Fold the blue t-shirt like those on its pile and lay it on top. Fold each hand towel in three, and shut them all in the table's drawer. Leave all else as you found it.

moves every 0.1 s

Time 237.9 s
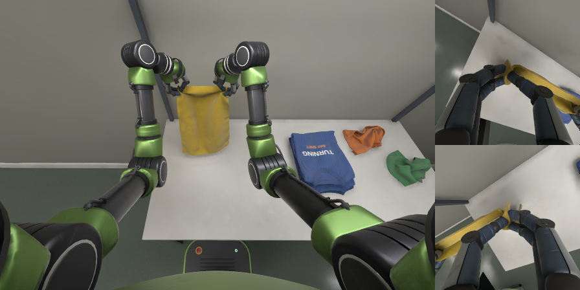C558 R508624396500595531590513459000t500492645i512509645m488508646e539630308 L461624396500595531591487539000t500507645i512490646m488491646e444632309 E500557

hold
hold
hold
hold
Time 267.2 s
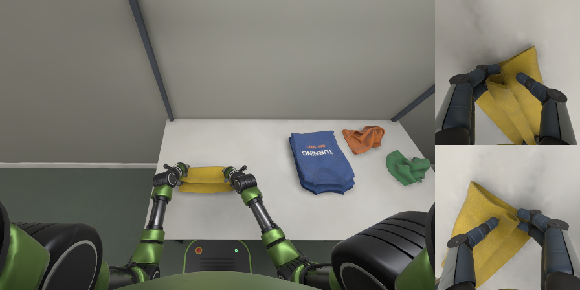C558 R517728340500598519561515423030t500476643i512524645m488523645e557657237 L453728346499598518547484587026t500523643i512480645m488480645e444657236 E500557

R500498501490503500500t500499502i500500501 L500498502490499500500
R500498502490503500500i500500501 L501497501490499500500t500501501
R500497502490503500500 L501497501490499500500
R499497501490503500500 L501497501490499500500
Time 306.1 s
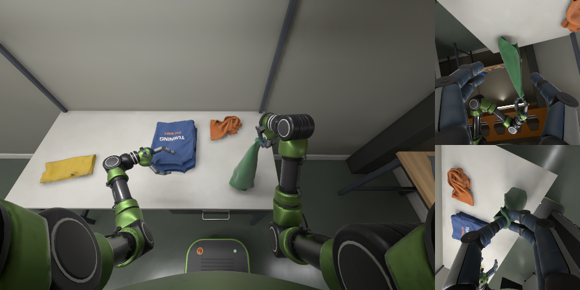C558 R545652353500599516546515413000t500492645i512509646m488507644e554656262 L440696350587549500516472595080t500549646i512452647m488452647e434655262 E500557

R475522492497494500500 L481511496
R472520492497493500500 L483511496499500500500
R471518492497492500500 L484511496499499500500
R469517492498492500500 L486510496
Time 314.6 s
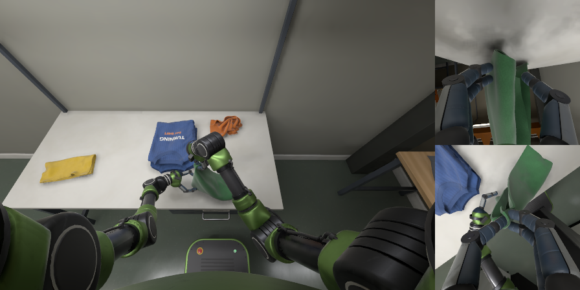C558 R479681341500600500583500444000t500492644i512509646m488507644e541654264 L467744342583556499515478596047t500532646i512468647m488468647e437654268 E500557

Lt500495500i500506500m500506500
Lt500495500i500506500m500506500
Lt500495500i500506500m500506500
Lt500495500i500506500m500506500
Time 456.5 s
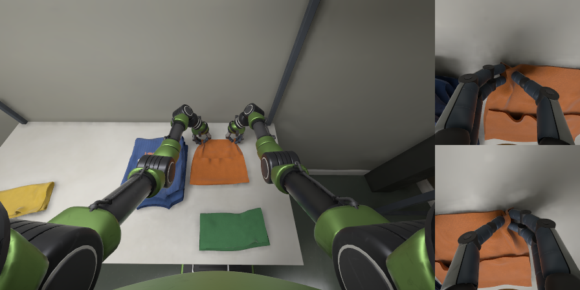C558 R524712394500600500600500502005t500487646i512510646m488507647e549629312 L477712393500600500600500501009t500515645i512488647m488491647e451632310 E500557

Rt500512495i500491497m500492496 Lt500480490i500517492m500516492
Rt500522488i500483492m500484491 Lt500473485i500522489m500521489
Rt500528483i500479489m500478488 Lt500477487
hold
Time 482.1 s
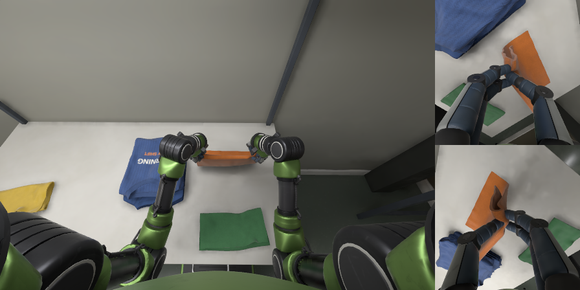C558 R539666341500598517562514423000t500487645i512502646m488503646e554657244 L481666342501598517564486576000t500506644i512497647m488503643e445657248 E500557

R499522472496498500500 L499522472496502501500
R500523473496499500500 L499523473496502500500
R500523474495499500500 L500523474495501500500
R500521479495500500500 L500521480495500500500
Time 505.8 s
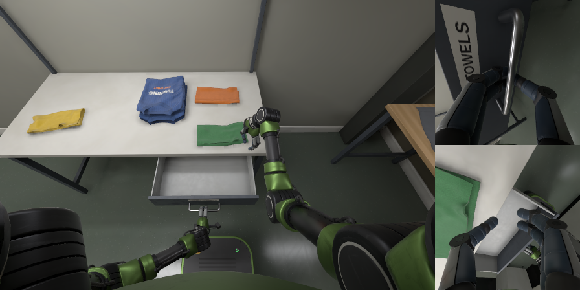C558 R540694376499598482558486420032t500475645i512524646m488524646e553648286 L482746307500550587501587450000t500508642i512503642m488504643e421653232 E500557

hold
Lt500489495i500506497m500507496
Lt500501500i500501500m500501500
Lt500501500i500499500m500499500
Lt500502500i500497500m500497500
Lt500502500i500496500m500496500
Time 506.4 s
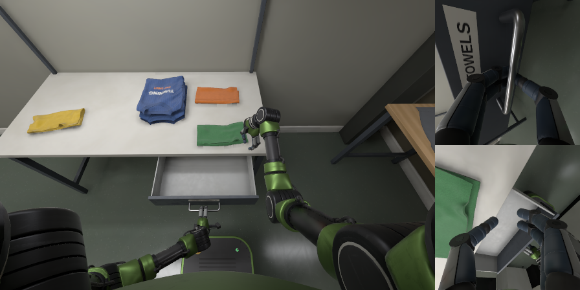C558 R540694376499598483558486420032t500475645i512524646m488524646e553648286 L482745307500550587501587450000t500511643i512501643m488502643e420653232 E500557

L500499498t500508500i500486501m500487501
Lt500521501i500475502m500476502
Lt500521502i500476503m500475503
Lt500512501i500483502m500482502
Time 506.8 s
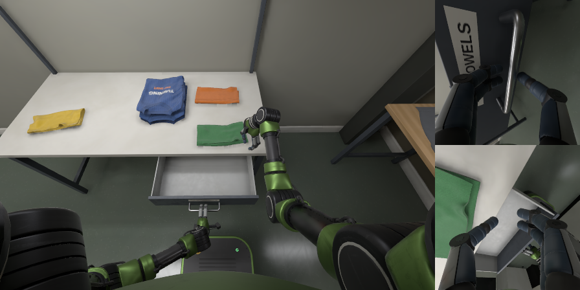C558 R540694376499598483558486420032t500475645i512524646m488524646e553648286 L482745307500550587501587450031t500529645i512480645m488481645e420653232 E500557

Lt500501501m500490501
Li500496501
hold
hold
Li500499500
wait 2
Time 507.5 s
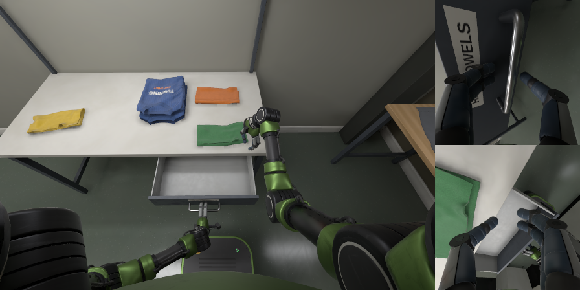C558 R540694376499598483558486420032t500475645i512524646m488524646e553648286 L482745307500550587501587450042t500530646i512471647m488472646e420653232 E500557

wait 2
L500499499
L500499498
hold
L500498498
L500498498
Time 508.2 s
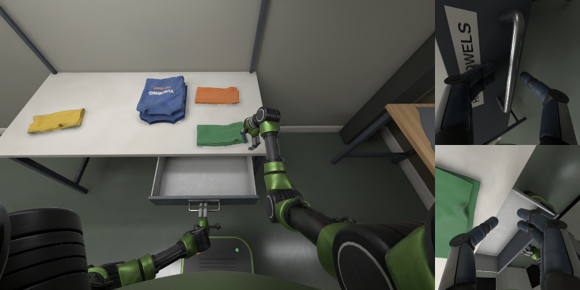C558 R540694376499598483558486420032t500475645i512524646m488524646e553648286 L482745307500550587501587450042t500530646i512471647m488472646e420653232 E500557

L500498497
hold
hold
L500499498
hold
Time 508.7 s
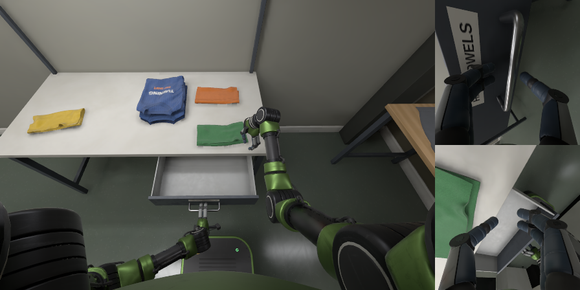C558 R540694376499598483558486420032t500475645i512524646m488524646e553648286 L482745306500550587501587450042t500530646i512471647m488472646e419653232 E500557

hold
hold
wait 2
Rt500493500i500507500m500507500 L500495493t500502500i500498500m500497500
L500491485
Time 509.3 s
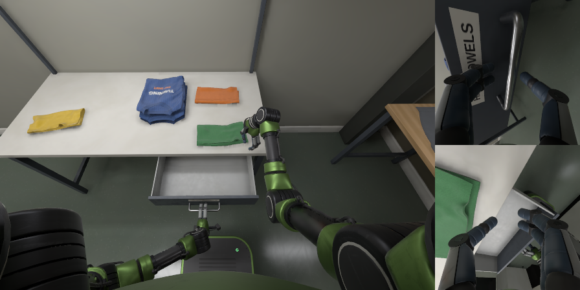C558 R540694376499598483558486420034t500474645i512526646m488525646e553648286 L482744306500550587501587450042t500530646i512471647m488471646e419653232 E500557

Rt500494500 L500484475
Ri500502500 L500479470
L500474475497498497500
L500470485494494493500
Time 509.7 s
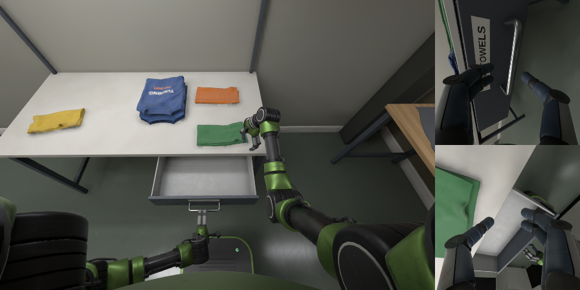C558 R540694376499598483558486420046t500468645i512531646m488531646e553648286 L482737296500551586503586449046t500532646i512469647m488469646e411651235 E500557

L499467495490491489500
L499465501489490488500
L499464504488489487500
L500463506488489486500
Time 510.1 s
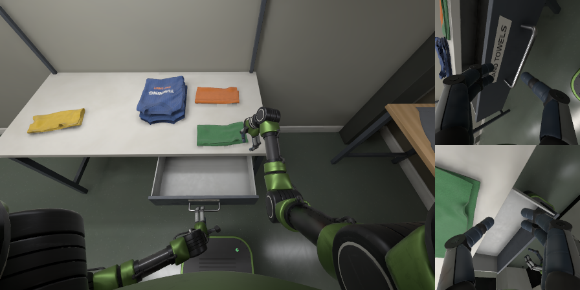C558 R540694376499598483558486420046t500468645i512531646m488531646e553648286 L481725296498563578521576439046t500532646i512469647m488469646e407648228 E500557

L500463507488489486500
L499464509489489486500
L499467512489488487500
R500499499500499500500 L499471516489487488500
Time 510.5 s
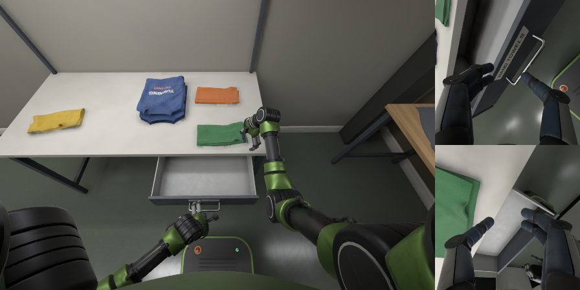C558 R540694376499598483558486420046t500468645i512531646m488531646e553648286 L481714300499574568541562433046t500532646i512469647m488469646e410646217 E500557

R500500498501495501500 L499476519489486489500
R501500496502490502500 L499479522489485491500
R501501495503486502500 L499482524489484491500
R501500494503484503500 L499483525489484492500
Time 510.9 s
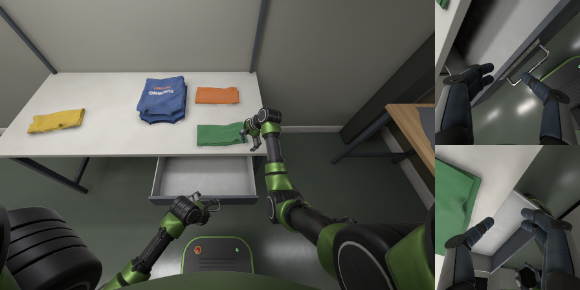C558 R540694375499599485567489427046t500468645i512531646m488531646e554648285 L480707307497582557559547435046t500532646i512469647m488469646e422649215 E500557

R500500495504483503500 L498483526489484492500
R501500495504483503500 L497483526488484492500
R501500495503484503500 L497483527488484491500
R501500495503484503500 L498484527488484491500
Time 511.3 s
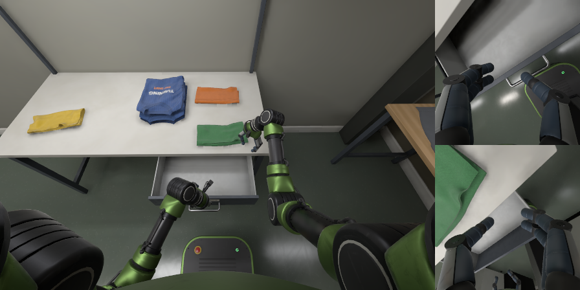C558 R540694374499599488579494439046t500468645i512531646m488531646e554649284 L480703315496589546573534441046t500532646i512469647m488469646e432653222 E500557

R501500495503484503500 L498484527489484491500
R500501495503484503500 L498484527489484492500
R500500494503484503500 L497486527489484492500
R500501494503484503500 L498488529489484492500
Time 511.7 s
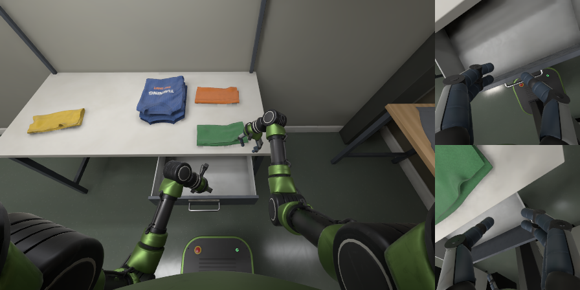C558 R540695372497600492590499457046t500468645i512531646m488531646e555649283 L479697325498595531587516454046t500532646i512469647m488469646e440656233 E500557

R501500494503484502500 L498490534489484492500
R501501495503483502500 L498492540489484493500
R501500495503483503500 L497496544489484494500
R500500495503484503500 L497499546490484494500
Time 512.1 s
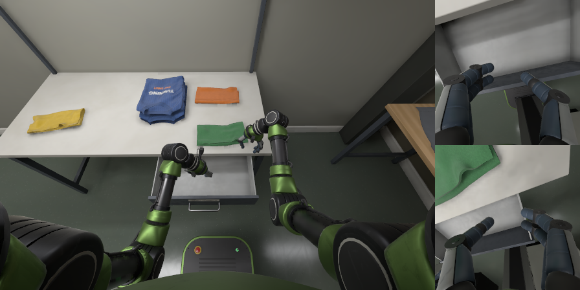C558 R540695371495600495597503476046t500468645i512531646m488531646e556649283 L478695338502598518595504470046t500532646i512469647m488469646e444657248 E500557

R500500495503484503500 L498500546490484494500
R501501494503484503500 L498500546491484494500
R501501494503484503500 L498501546490484494500
R501500495503484503500 L498501545491484495500
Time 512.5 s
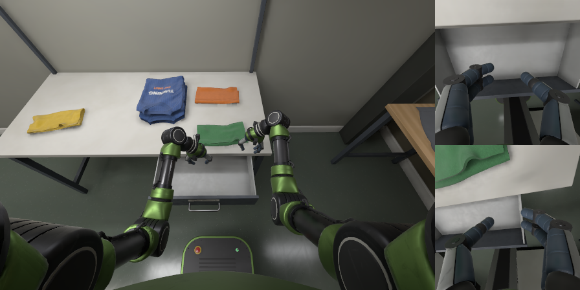C558 R541696369493600497600507495046t500468645i512531646m488531646e557649283 L478696354506600506599494489046t500532646i512469647m488469646e446655265 E500557

R501500495503484502500 L498501538492486495500
R500500495503484502500 L499500530494489496500
R500500496502489502500 L499500517
hold
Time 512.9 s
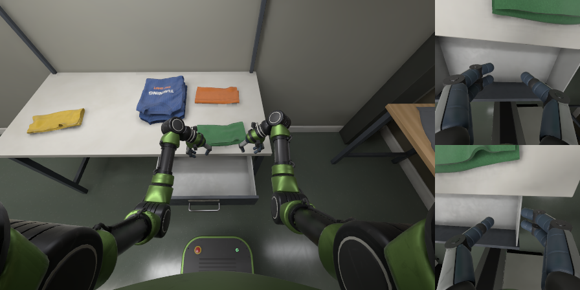C558 R541696368491600499599510511046t500468645i512531646m488531646e557649284 L478696363510599500599490501046t500532646i512469647m488469646e447652277 E500557

hold
hold
R500499499 L500499499
hold
R500499500
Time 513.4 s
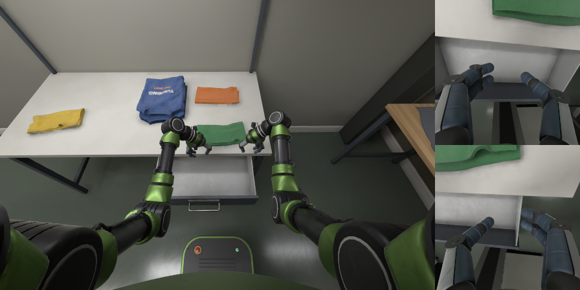C558 R541696368490600499599510512046t500468645i512531646m488531646e557648284 L478696364510599500599490501046t500532646i512469647m488469646e447652277 E500557

R500500500
hold
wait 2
B501500500
B506500500
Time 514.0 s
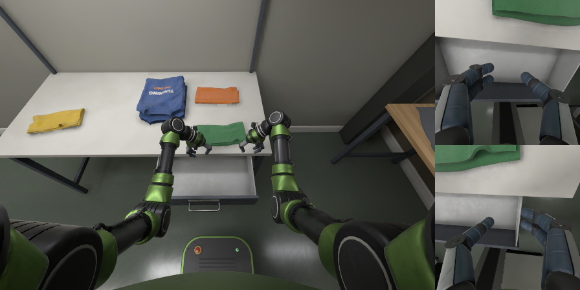C558 R541696368490600499599510512046t500468645i512531646m488531646e557648284 L478696364510599500599490501046t500532646i512469647m488469646e447652277 E500557

R500499500 B515501500
B527502501
B537503501
B544504501
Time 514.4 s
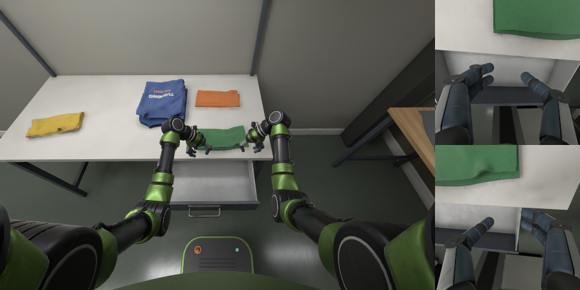C557 R541696370490600500599510512046t500468645i512531646m488531646e557648287 L478696365510599501599490501046t500532646i512469647m488469646e447652280 E500557

B549504501
B551504501
B550504501
B546504501
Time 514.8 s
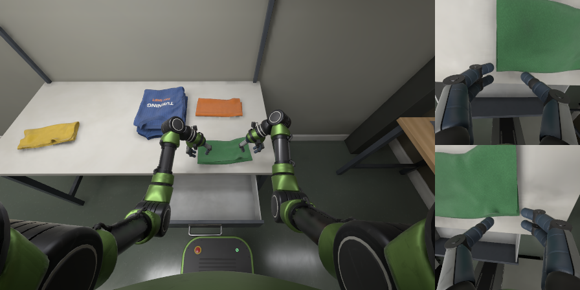C558 R541696368490600499599510511046t500468645i512531646m488531646e557648284 L478696363510599500599490501046t500532646i512469647m488469646e447652277 E500557

B541503501
B533502501
B522502501
B511501500
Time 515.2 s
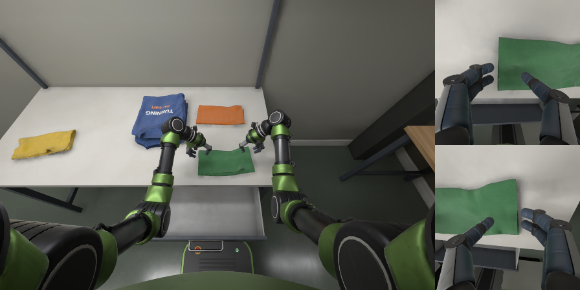C558 R541696367490600499599510511046t500468645i512531646m488531646e557648282 L478696362510599500599490501046t500532646i512469647m488469646e447652275 E500557

hold
hold
hold
hold
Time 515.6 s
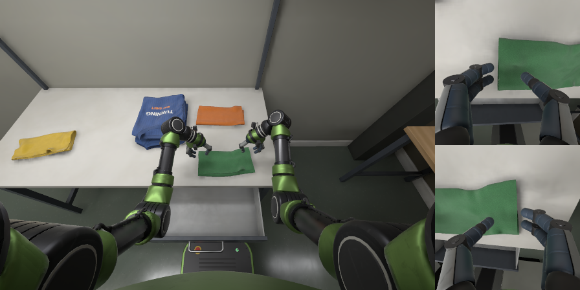C558 R541696368490600499599510512046t500468645i512531646m488531646e557648285 L478696364510599501599490501046t500532646i512469647m488469646e447652278 E500557

hold
hold
hold
hold
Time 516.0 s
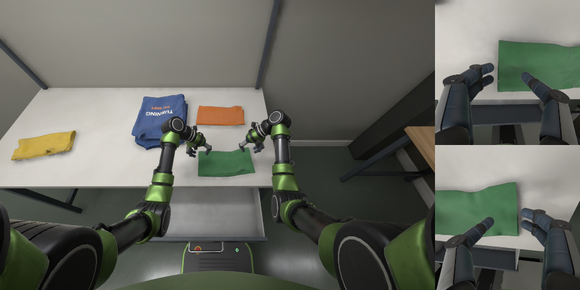C558 R541696368490600499599510512046t500468645i512531646m488531646e557648284 L478696363510599500599490501046t500532646i512469647m488469646e447652277 E500557

hold
hold
hold
R499507496500501500500 L502507494
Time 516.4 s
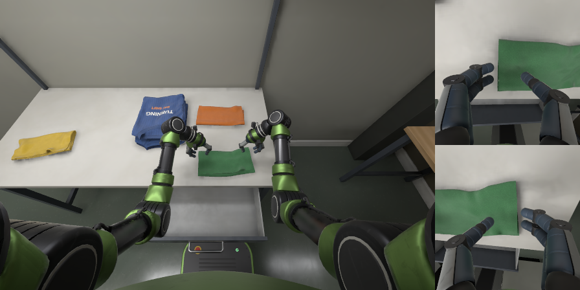C558 R541696368490600499599510512046t500468645i512531646m488531646e557648285 L478696364510599500599490501046t500532646i512469647m488469646e447652277 E500557

R499514492 L503514488
R499522491 L503522487
R500525494500501500500 L502525492500500500500
R500526497 L501526496
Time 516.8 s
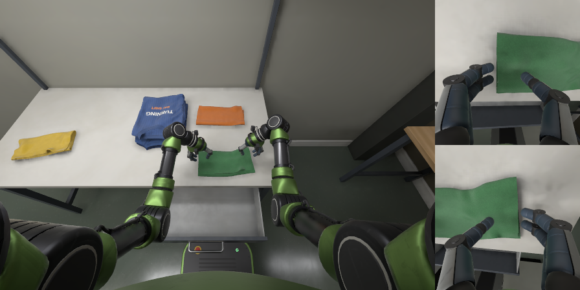C558 R541702366490599499599510511046t500468645i512531646m488531646e557649282 L479702360510599500599490501046t500532646i512469647m488469646e447653274 E500557

R500525499 L500525500
R500521499 L500520500
R500516499 L500516500
R500510499 L500510499
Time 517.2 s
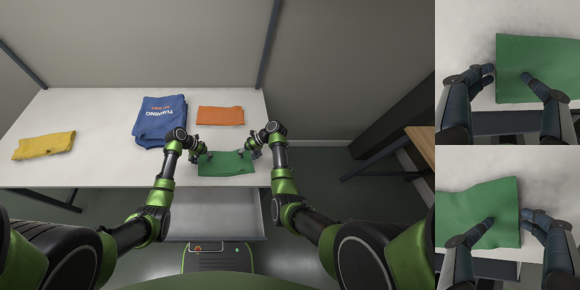C558 R541709366490599499599510510046t500468645i512531646m488531646e557649282 L479709360510599500599490501046t500532646i512469647m488469646e447653274 E500557

R500506499 L500507498
hold
Lt500501500
hold
hold
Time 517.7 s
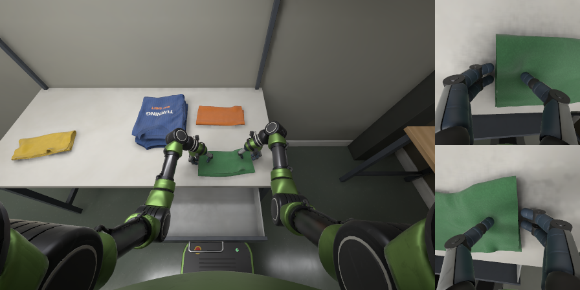C558 R541711366490599499599510510045t500468645i512531646m488531646e557649283 L479711361510599500599490501045t500531645i512469647m488469646e447653274 E500557

R499501498t500504500i500495500m500496500 L501501499t500496500i500505500m500504500
R497501498 L502501499
R496501498t500505500i500495500m500495500 L503501499t500496500i500505500m500504500
R496501499t500504500i500495500m500496500 L503501499t500496500i500505500m500504500
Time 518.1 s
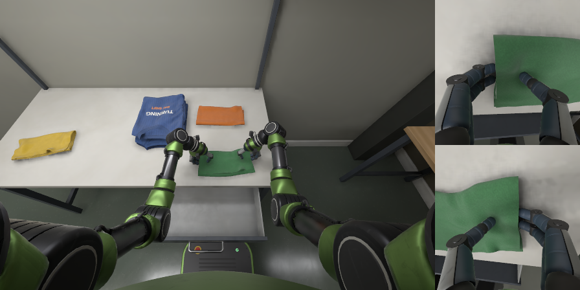C558 R540711366490599499599510510037t500472645i512526646m488526646e557649283 L480711361511599500599489501038t500528645i512474647m488473646e447653274 E500557

R497501499t500504500i500495500m500496500 L503501499t500496500i500505500m500504500
R497501498t500504500i500495500m500496500 L503501499t500496500i500505500m500504500
R496501498t500504500i500495500m500496500 L503501499t500496500i500505500m500504500
R496501498t500504500i500495500m500496500 L503501499t500496500i500505500m500504500
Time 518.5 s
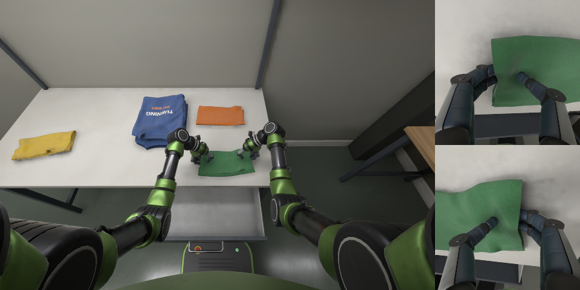C558 R539711366490599499599510510028t500476645i512520646m488522646e557649283 L481711361511599500599489501029t500524645i512479647m488477646e447653275 E500557

R496501499t500504500i500495500m500496500 L503502499t500496500i500505500m500505500
R497501499t500504500i500495500m500496500 L503502499t500496501i500505500
R497502498i500495500m500496500 L504502499i500505500m500505500
R497502498t500503501i500495500m500495500 L504502498t500496500i500506500m500505500
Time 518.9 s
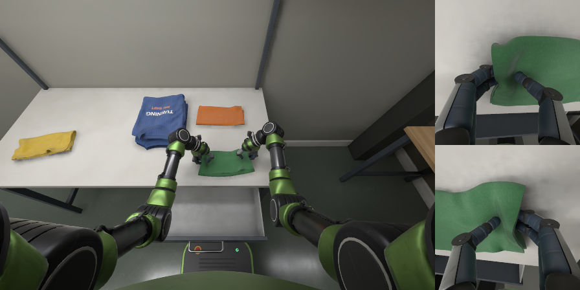C558 R538711366490599499599510510019t500480645i512515647m488518646e556649283 L482711361511599500599489501021t500520645i512484647m488481647e448652275 E500557

R496502498t500503501i500495500m500495500 L504502499t500495500i500506500m500505500
R496502499t500504501i500495500m500495500 L503502499t500495500i500507499m500505500
R496502498t500504500i500494500m500495500 L503502499i500507499m500506500
R496502498t500505500i500494500m500494500 L504502498t500498500i500507499
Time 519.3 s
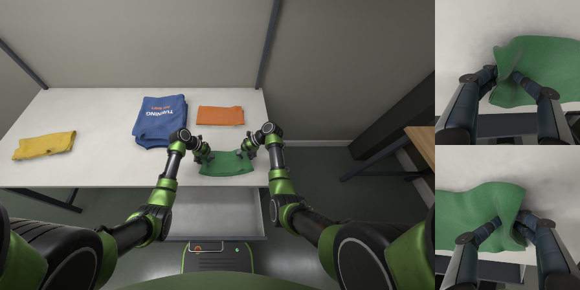C558 R536711366490599499599510510013t500483646i512512648m488514647e556649283 L483711361510599501599490501013t500517646i512488647m488484648e448652275 E500557

R496502498t500501500i500493499m500494500 L504503499t500501500i500507499m500507499
R496502498i500497499m500493499 L504503499i500507499m500508499
Rm500492499 Li500507499m500508499
Rt500501500m500492499 Li500507499m500508499
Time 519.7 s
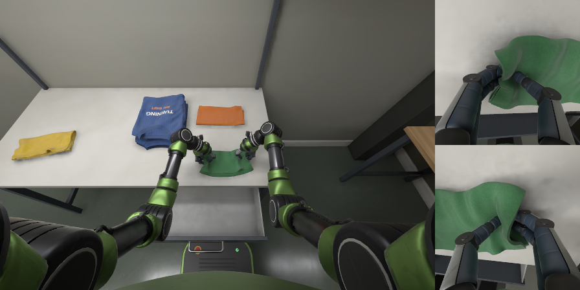C558 R536711366490599499599510510012t500482646i512511648m488511648e556650282 L484711361510599501599490501012t500519646i512492648m488488648e448652275 E500557

Rm500495499 Li500508499m500509499
Rt500512495i500488495m500489495 Li500503498m500505498
Rt500523489i500480490m500481490 Lt500487495i500511494m500513494
Rt500530484i500474487m500476487 Lt500476489i500519489m500520489
